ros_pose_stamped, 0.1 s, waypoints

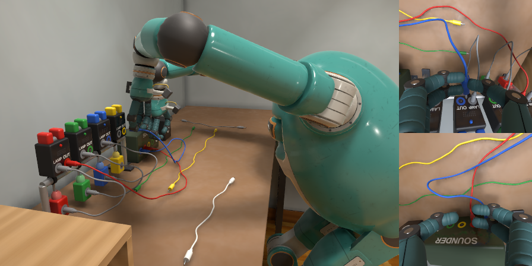R 535 -110 89, 0 -20 -98, 31 93 -19, 20, tips 0 -19 130, 12 18 131, -12 18 131. L 548 114 171, 13 17 -98, 3 99 17, 3, tips 0 11 129, 12 -9 129, -12 -9 131. Base. Camera 278 917 414, 11 -95 -29, -99 -12 0
right_pose: {position: {x: 0.5349, y: -0.1099, z: 0.0892}, orientation: {x: 0.159, y: 0.982, z: -0.099, w: 0.017}}
right_gripper: {position: 0.0198}
right_thumb: {thumb_x: 0.0000, thumb_y: -0.0192, thumb_z: 0.1297}
right_index: {index_x: 0.0115, index_y: 0.0179, index_z: 0.1310}
right_middle: {middle_x: -0.0115, middle_y: 0.0175, middle_z: 0.1307}
left_pose: {position: {x: 0.5478, y: 0.1137, z: 0.1706}, orientation: {x: 0.018, y: 0.994, z: 0.084, w: 0.064}}
left_gripper: {position: 0.0032}
left_thumb: {thumb_x: 0.0000, thumb_y: 0.0110, thumb_z: 0.1291}
left_index: {index_x: 0.0115, index_y: -0.0090, index_z: 0.1290}
left_middle: {middle_x: -0.0115, middle_y: -0.0095, middle_z: 0.1307}
base: {forward: 0.0000, left: 0.0000, turn_left: 0.000}

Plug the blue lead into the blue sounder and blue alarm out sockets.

right_pose: {position: {x: 0.4987, y: -0.1444, z: 0.1092}, orientation: {x: 0.272, y: 0.959, z: -0.076, w: 0.023}}
right_gripper: {position: 0.0200}
right_thumb: {thumb_x: 0.0000, thumb_y: -0.0182, thumb_z: 0.1296}
right_index: {index_x: 0.0115, index_y: 0.0179, index_z: 0.1312}
right_middle: {middle_x: -0.0115, middle_y: 0.0179, middle_z: 0.1305}
left_pose: {position: {x: 0.5520, y: 0.1122, z: 0.1706}, orientation: {x: 0.062, y: 0.989, z: 0.120, w: 0.061}}
left_gripper: {position: 0.0000}
left_thumb: {thumb_x: 0.0000, thumb_y: -0.0038, thumb_z: 0.1189}
left_index: {index_x: 0.0115, index_y: 0.0015, index_z: 0.1234}
left_middle: {middle_x: -0.0115, middle_y: 0.0047, middle_z: 0.1228}
base: {forward: 0.0000, left: -0.0003, turn_left: 0.000}
